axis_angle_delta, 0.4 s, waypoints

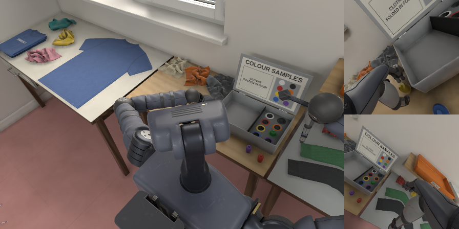R 443 -161 352, 0 0 -100, 100 0 0, 96, tips 15 -12 123, 21 106 124, 4 106 125, -13 107 122, -28 104 102. L 549 306 32, -1 0 -100, -100 -1 1, 42, tips 15 -18 124, 24 -75 125, 6 -75 126, -10 -40 66, -21 -39 59. Base. Camera -165 -187 1006, 45 49 -75, 64 -76 -11

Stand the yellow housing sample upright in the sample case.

left position: 0.0 0.0 -0.1; rotation: 0.06 -0.91 0.41 0.1; gripper: 3.3; thumb: 0.0 -0.5 0.0; index: 0.0 0.5 0.0; middle: 0.0 0.5 0.0; ring: 0.0 -0.1 0.0; little: 0.0 0.0 0.1
base: 0.0 0.0 0.0
